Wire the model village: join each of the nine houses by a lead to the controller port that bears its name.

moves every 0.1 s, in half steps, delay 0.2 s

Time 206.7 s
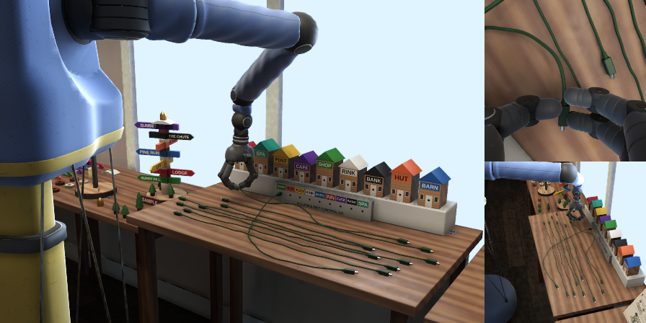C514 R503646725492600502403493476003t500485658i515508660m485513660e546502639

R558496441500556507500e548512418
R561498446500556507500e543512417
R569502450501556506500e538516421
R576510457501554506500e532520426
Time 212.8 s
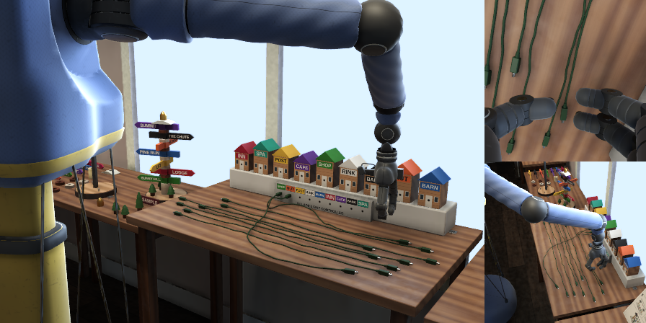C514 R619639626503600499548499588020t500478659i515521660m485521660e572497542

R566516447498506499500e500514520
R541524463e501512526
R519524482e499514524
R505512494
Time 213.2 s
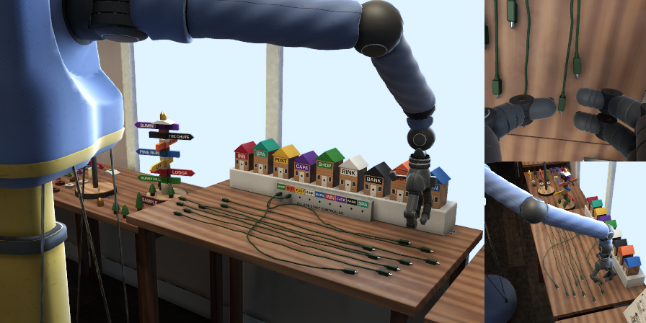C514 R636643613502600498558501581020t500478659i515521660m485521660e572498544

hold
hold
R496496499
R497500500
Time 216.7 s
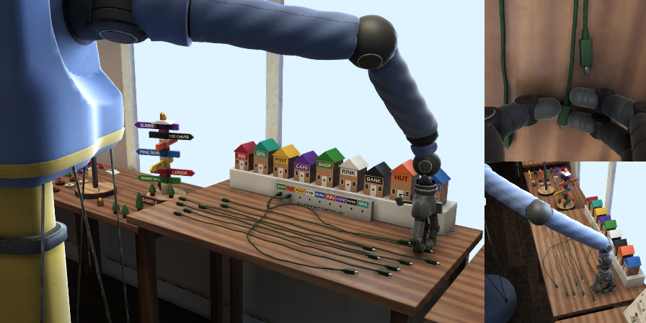C514 R638659611503600498560500580007t500484659i515513660m485513660e572505551

Ri500494499
Rt500502499i500499499m500499499
Rt500508496i500496497m500494497
R494494501t500512494i500493495m500490496
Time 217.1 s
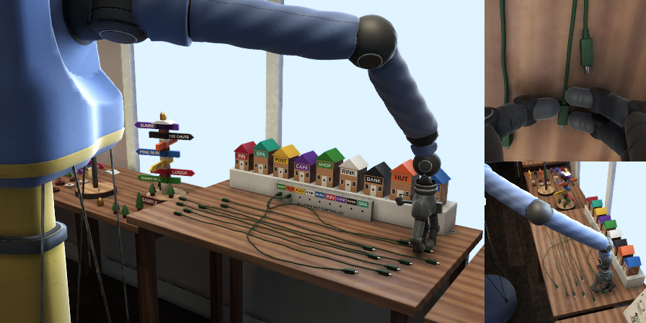C514 R638659611503600498560500580007t500482659i515508661m485515660e572505551

R485480509t500512493i500491494m500489495
R470466522500498500500t500512493
R448458541500492500500t500513493i500490494
R429460559503484500500m500489495
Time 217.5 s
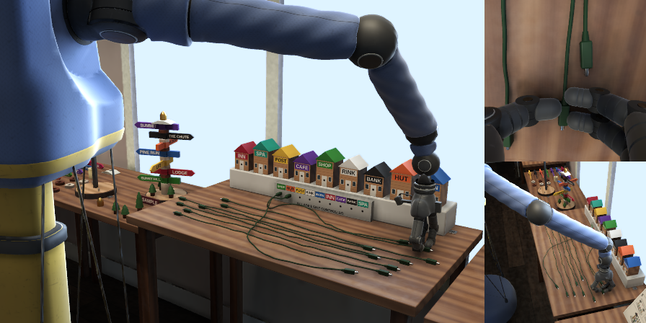C514 R636657612503600498560500580004t500484658i515508660m485513660e572504549

R418468571503474500500i500489494
R414474575503466500500t500515491i500488493m500487493
R414480575503460500500t500516490i500487492m500486492e502496527
R417482572506456499500i500486492m500485492
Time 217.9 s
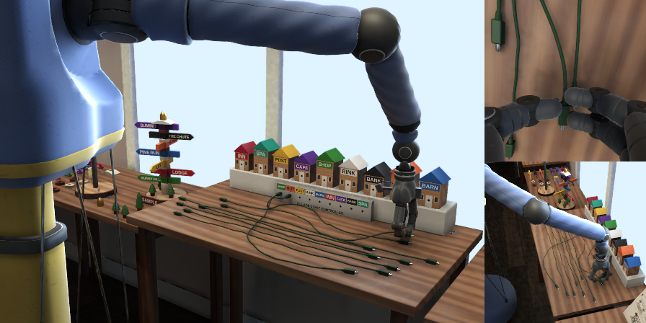C514 R621650626504600500547498588004t500485658i515508660m485513660e572501548

R420482572506454499500
R420484568504452501500t500517490
R422484569504452501500
R422486566506452502500
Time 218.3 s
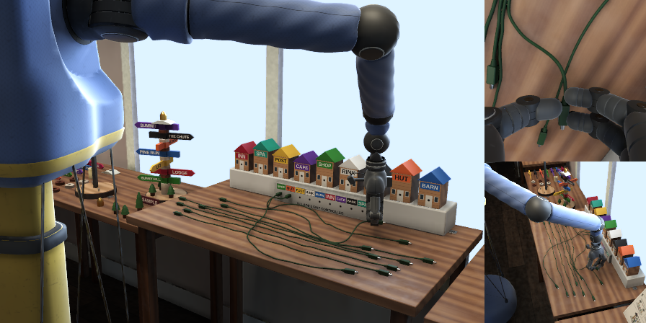C514 R604647641504600504516495599003t500485658i515508660m485513660e572500552

R421490563506452502500e500502536
R420494562506450502500e500502540
R421494563506450502500e499508544
R420496562506452502500e498508552
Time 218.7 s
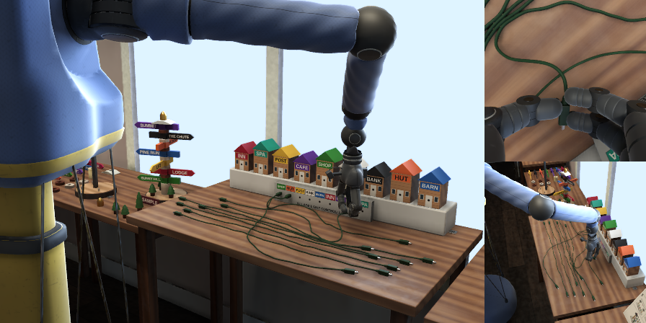C514 R587645656501600509480491598003t500485659i515508660m485513660e572500558

R419498566505452504500
R418500568505454504500
R420504572505456504500
R420506575505456504500
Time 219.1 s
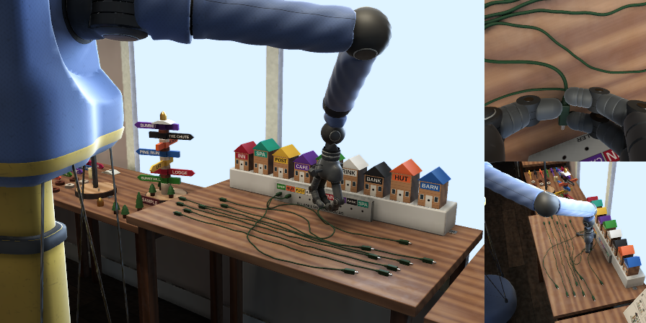C514 R570645670495599512446488584003t500485659i515508660m485513660e572502569

R424510583504460505500e485516592
R432514589502464504500e479516600
R452516589503476502500e476520600
R472516579502488501500
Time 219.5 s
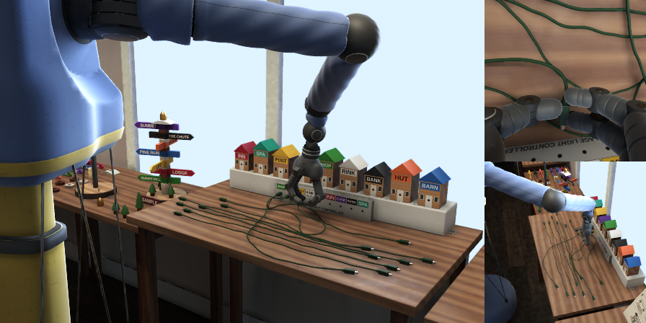C514 R554648687489599512424484563003t500485659i515508660m485513660e568505588

R493512558
R504506538
R505500516
hold
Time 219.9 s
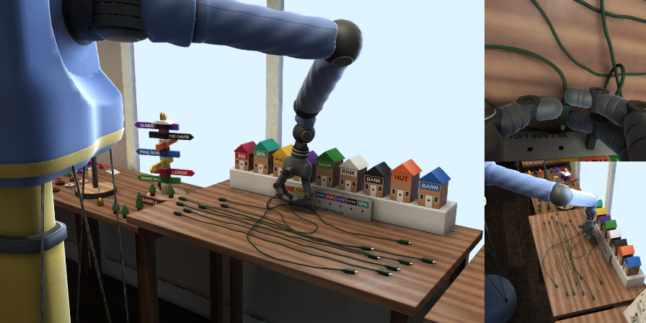C514 R549652703487598511419483556003t500485659i515508660m485513660e564508601

R500496497
hold
hold
hold
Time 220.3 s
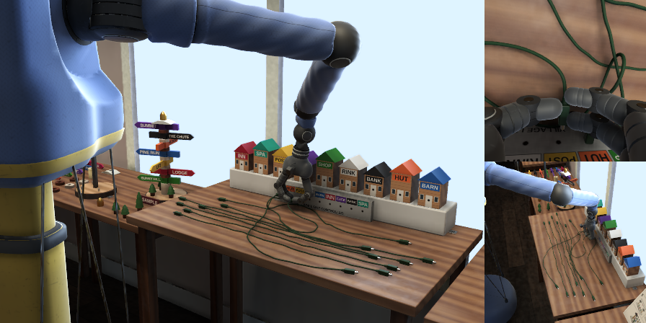C514 R550652704487598512419482556003t500485659i515508660m485513660e564508602

R498496499
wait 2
R505496504501504498500
R511494509501506498500
R511496511501504498500
R509496512
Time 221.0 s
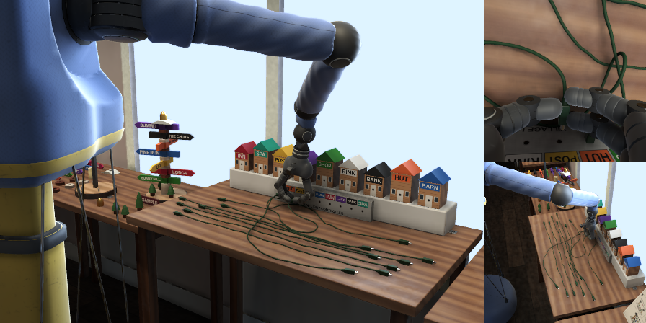C514 R551652705487598512420483557003t500485659i515508660m485513660e564508602

R509496512
R507496510
R507496510
R509496512
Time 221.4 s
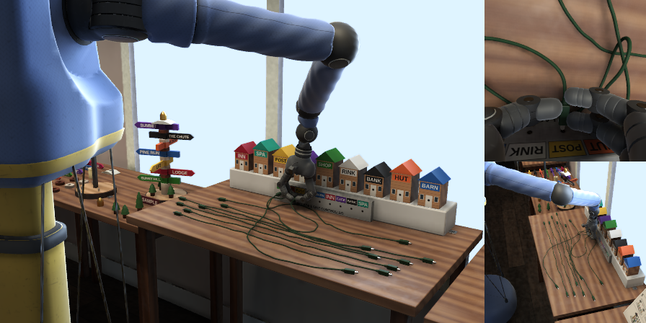C514 R554652708488598513420483558003t500485659i515508660m485513660e563509604

R512494514
R512494514
R510494513
hold
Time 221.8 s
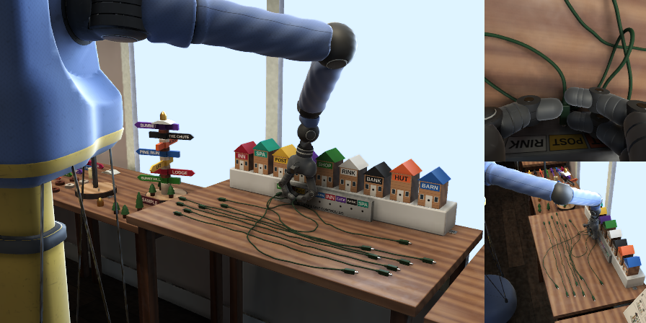C514 R555652709488598512420483558003t500485659i515508661m485513661e562509606

hold
R503494502
R500494500t500511493i500491494m500490494
Rt500501497i500503497m500500497
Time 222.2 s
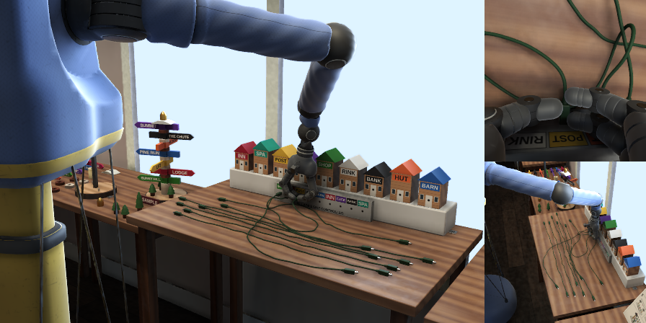C514 R555652710488598512420483558003t500485659i515508661m485513661e562509606

Rt500493500i500511499m500507499
R500494500t500492501i500512500m500507500
R497492498t500492501i500510501m500507501
R490474490t500497500i500504500
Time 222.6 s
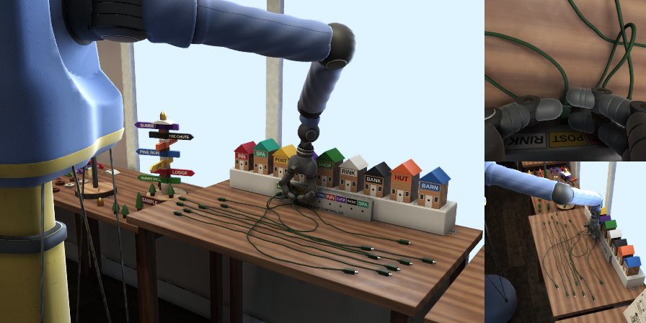C514 R555652710488598513420483558011t500482658i515514659m485517659e562509606

R479458479500498500500i500501500m500503500
R458452460498486499500t500501500m500499500e512472474
R437460444497472498500e512472471
R419472448498460496500e507480488
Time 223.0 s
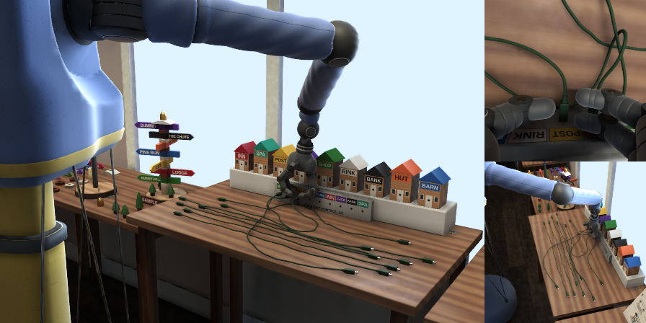C514 R553647707488598513419483557022t500477658i515521660m485522660e565505600

R412488457496452495500
R406494478496448495500
R405500493496446495500
R408498502498444496500
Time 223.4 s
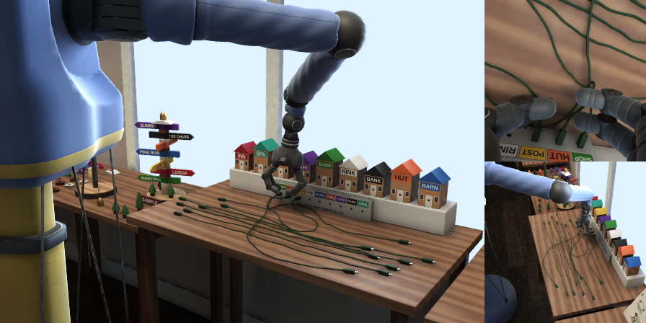C514 R536642697489599508405487530020t500478659i515521660m485521660e565501600

R411498507499444494500e477494563
R414500510499446494500e473494568
R413500514499446494500e472496566
R413502514502446494500e470500565
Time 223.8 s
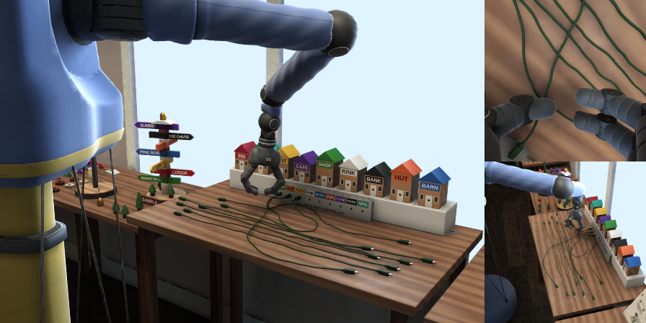C514 R517642698491600503401491489020t500478659i515521660m485521660e561500612

R411500517502446494500e467502566
R410502519502446494500e461500574
R409504521504446495500
R403508524504448495500
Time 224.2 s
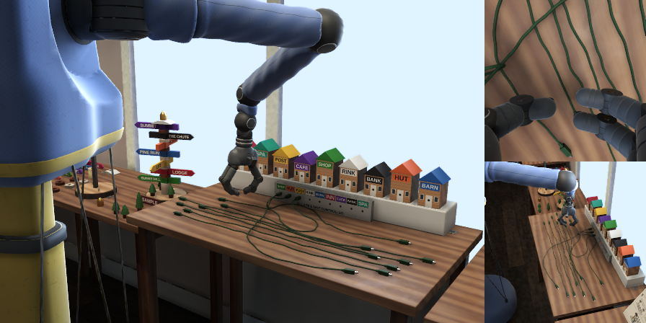C514 R499643701495600501413496451020t500478659i515521660m485521660e553500627

R402514523502454497500
R411528520501464498500e449522567
R428536518503478500500e458524551
R456538512503490500500
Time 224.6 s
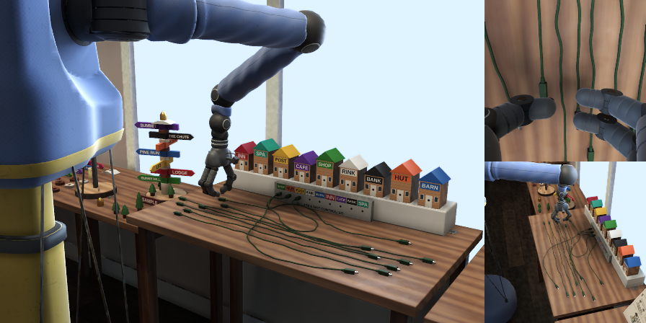C514 R479646706498600501436499423020t500478659i515521660m485521660e543502642

R479534501
R493516500
R497504500
hold
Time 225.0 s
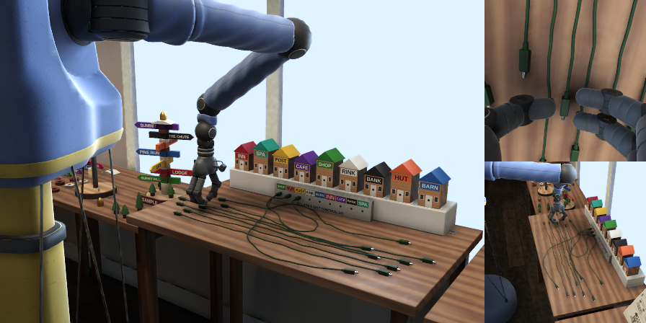C514 R471655708498600502442500418020t500478659i515521660m485521660e538507647

hold
hold
hold
R494504498500504500500
R491510498499508502500
